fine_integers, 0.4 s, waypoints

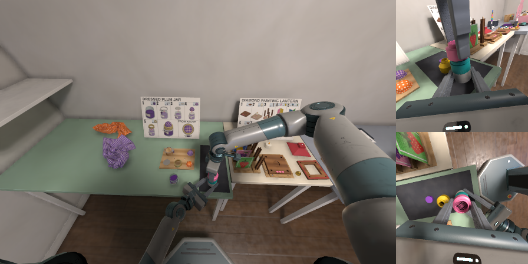R 467 -74 95, 0 0 -100, -93 36 0, 53. L 466 -74 19, 67 -67 -31, -71 -71 0, 50. Base. Camera 135 0 747, 70 1 -71, 1 -100 0
46659,-7432,9533,-17724,25927,42,5324,46613,-7416,1870,20615,-8515,14997,5016,0,0,0

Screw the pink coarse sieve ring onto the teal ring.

46675,-7501,9113,-17695,25945,45,5015,46604,-7418,1873,20613,-8511,14998,4102,-5,-15,-2
